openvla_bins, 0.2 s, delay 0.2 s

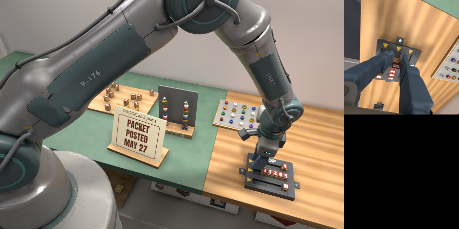R 275 143 782, 2 67 74, 30 -71 63, 19. Base. Camera 686, 2 -76 -65

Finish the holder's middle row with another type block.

128 128 128 128 128 128 43 128 128 128
